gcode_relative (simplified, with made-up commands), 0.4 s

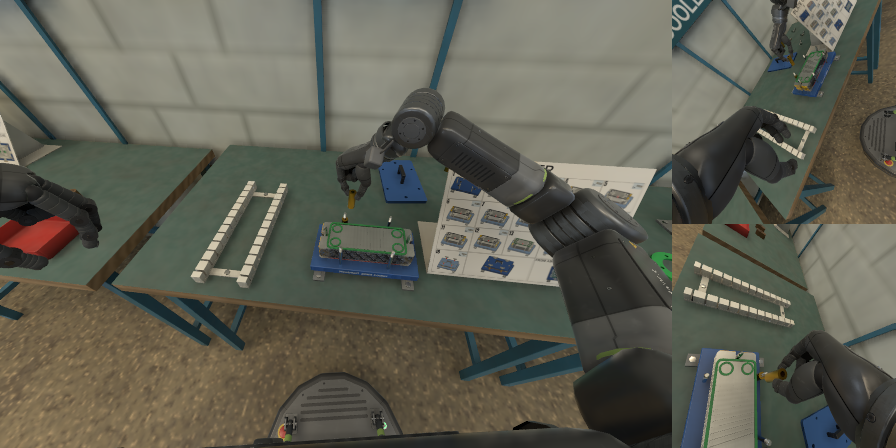R 500 -60 191, 1 0 -100, 63 78 0, 6, tips 15 30 124, 16 56 125, 7 45 64, -10 42 57, -22 42 51. L 268 331 311, 0 0 -100, -69 72 0, 34, tips 15 -22 124, 24 -71 125, 6 -71 125, -10 -40 66, -22 -39 60. Base. Head -3 46. Camera 88 -3 539, 67 -3 -74, -5 -100 0

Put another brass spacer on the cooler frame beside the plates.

T1 G91 G1 X-78.1 Y24.3 Z-15.5 A0.0 B-0.1 C23.5 S0.0
T1 M100 (ring) -0.9 1.1 -0.9
T2 G91 G1 X-0.4 Y0.1 Z0.1 A0.0 B0.0 C0.0 S33.6
